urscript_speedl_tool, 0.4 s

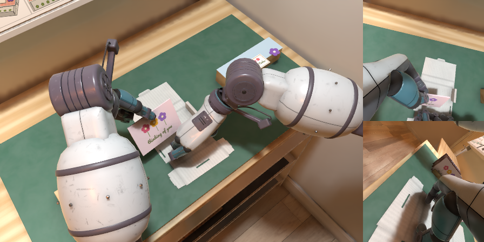R 5 760 405, -17 97 20, -81 -2 -59, 35, tips 21 20 139, 23 97 141, 9 54 93. L -102 637 426, 68 71 17, 71 -60 -37, 0, tips 20 -47 153, 26 -63 155, 9 -56 78. Base. Camera 1579, -2 84 54, 100 2 0

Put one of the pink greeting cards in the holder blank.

speedl(in_tool([0.000, 0.000, 0.000, 0.00, 0.00, 0.00]), a=5) # right
rq_move(178) # right
set_thumb([0.001, -0.002, 0.000]) # right
set_index([0.000, 0.000, 0.000]) # right
set_middle([0.000, 0.000, 0.000]) # right
speedl(in_tool([0.068, -0.052, 0.155, -0.80, -0.34, -0.11]), a=5) # left
rq_move(255) # left
set_thumb([0.003, -0.002, -0.001]) # left
set_index([0.000, 0.000, 0.000]) # left
set_middle([0.000, 0.000, 0.000]) # left
set_base([0.000, 0.000, 0.000])
